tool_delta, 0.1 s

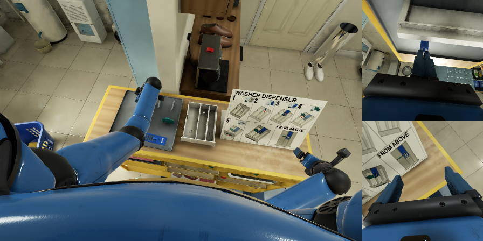R 542 717 185, 36 78 51, 81 2 -59, 94. L -248 823 548, -53 83 16, -29 0 -96, 3. Base. Head 9 63. Camera 907, 0 89 45, 100 0 0

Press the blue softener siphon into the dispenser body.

R500500500 L486499460502499504497 B500500500 E500500
